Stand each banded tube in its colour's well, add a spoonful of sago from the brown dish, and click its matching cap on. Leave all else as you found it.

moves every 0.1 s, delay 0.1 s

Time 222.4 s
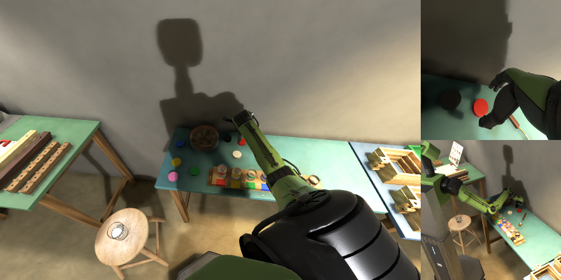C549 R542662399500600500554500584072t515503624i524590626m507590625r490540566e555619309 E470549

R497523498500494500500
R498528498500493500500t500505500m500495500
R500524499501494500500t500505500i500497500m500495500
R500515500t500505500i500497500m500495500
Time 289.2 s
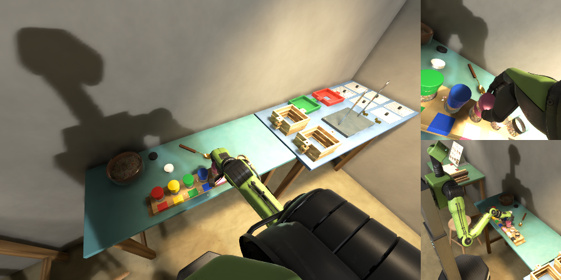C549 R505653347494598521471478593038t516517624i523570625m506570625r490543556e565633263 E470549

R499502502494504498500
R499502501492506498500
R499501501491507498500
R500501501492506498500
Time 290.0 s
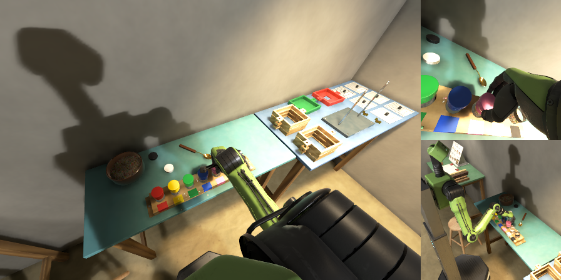C549 R505655348500600501486499599038t516517624i523570625m506570625r490543556e554636271 E470549

hold
hold
hold
R500504500
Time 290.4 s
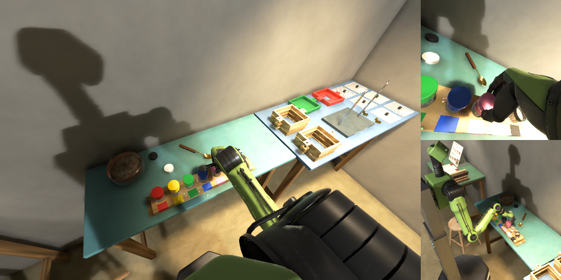C549 R505654348501600500486500599038t516517624i523570625m506570625r490543556e553636272 E470549

R500508500t501529493i498488497m500485494
R500510499500499500500t501530492i498487497m500484494
R501512499
hold
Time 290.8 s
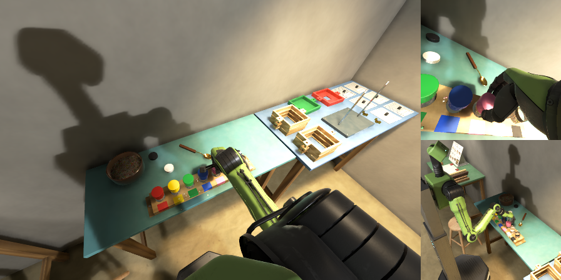C549 R505656348500600501485499599038t515517624i522570625m507570625r490543556e553636272 E470549

Ri500487497m499486496
R501504500
R502498500498501499500
R501494500499502500500
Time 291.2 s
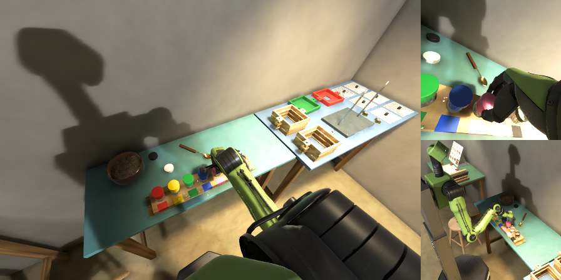C549 R505655348501600500486500599038t515517624i524570625m506570625r490543556e553636272 E470549

R500490500
R500491499500501500500t504529492m500484494
R500495499
hold
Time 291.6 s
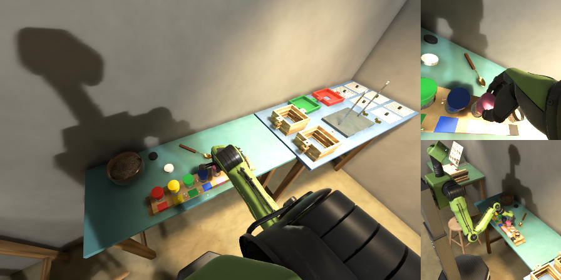C549 R505653348501600500487500599038t515518624i524570625m507570625r490543556e553635273 E470549

hold
hold
hold
hold
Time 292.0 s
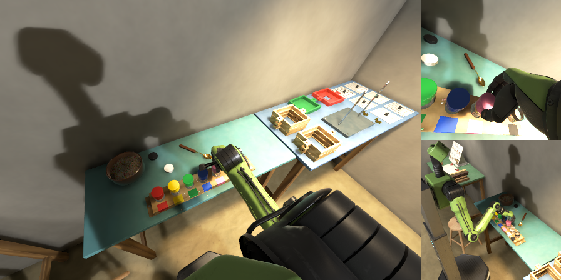C549 R505653348501600500487500599038t516518624i524570625m507570625r490543556e553635273 E470549

R499500500
hold
R499500500
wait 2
R499506500500499500500
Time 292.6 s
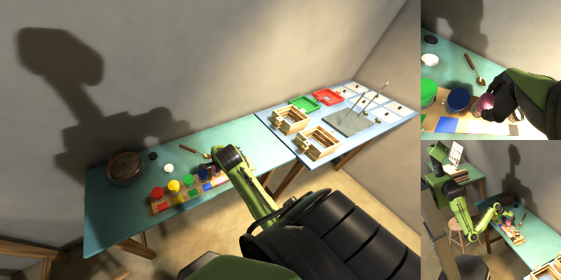C549 R505653348501600500487500599038t516518624i524570625m507570625r490543556e553635273 E470549

R499511500
R500509499500499500500
hold
hold
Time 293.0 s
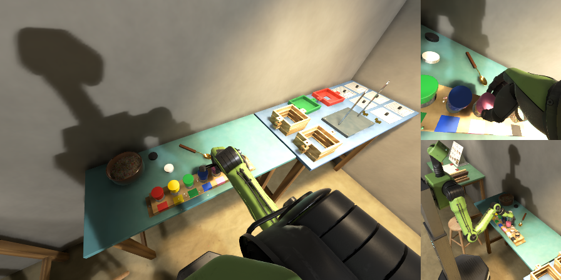C549 R505656348501600500486500599038t516518624i524570625m507570625r490543556e553636272 E470549

hold
Rt502522495i498489497m499488496
Rt501508499i499496499m500496499
Rt500499500i500501500m500501500
Rt500498500i500502500m500502500
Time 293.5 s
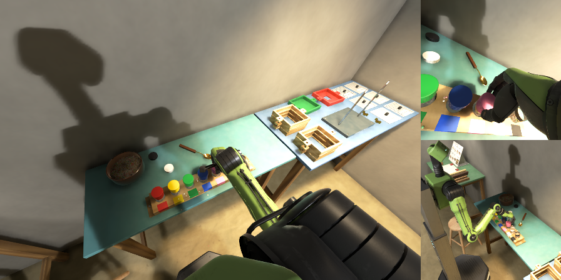C549 R505656348501600500486500599039t516516624i524570625m507570625r490543556e553636272 E470549

Rt500498500i500504500m500503500
Rt500497500i500504500m500504500
Rt500490500i500513500m500513500r500498504
Rt499487500i500516500m500517500r500497506
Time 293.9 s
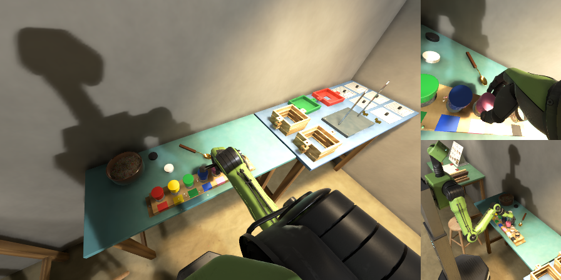C549 R505656348501600500486500599045t516514624i524574625m507574625r490543556e553636272 E470549

Rt499491500r500497507
Rt499497500r500499506
hold
hold
